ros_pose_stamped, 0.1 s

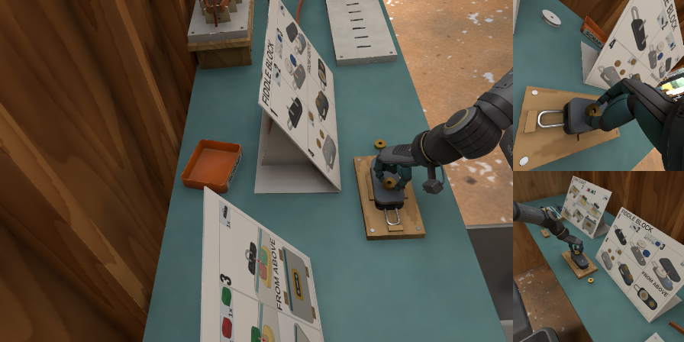R 494 105 65, 0 0 -100, 75 -66 0, 11, tips 12 22 105, 12 56 106, 5 37 54. Base. Camera 675 615 724, 10 -65 -76, -99 -2 -12
pose: {position: {x: 0.4937, y: 0.1049, z: 0.0650}, orientation: {x: -0.912, y: -0.411, z: 0.001, w: 0.001}}
gripper: {position: 0.0114}
thumb: {thumb_x: 0.0122, thumb_y: 0.0225, thumb_z: 0.1046}
index: {index_x: 0.0124, index_y: 0.0559, index_z: 0.1056}
middle: {middle_x: 0.0054, middle_y: 0.0370, middle_z: 0.0536}
base: {forward: 0.0000, left: 0.0000, turn_left: 0.000}

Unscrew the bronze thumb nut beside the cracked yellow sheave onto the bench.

pose: {position: {x: 0.4929, y: 0.1064, z: 0.0651}, orientation: {x: -0.751, y: -0.661, z: 0.000, w: 0.002}}
gripper: {position: 0.0000}
thumb: {thumb_x: 0.0135, thumb_y: 0.0345, thumb_z: 0.1014}
index: {index_x: 0.0145, index_y: 0.0421, index_z: 0.1018}
base: {forward: 0.0000, left: 0.0001, turn_left: 0.000}
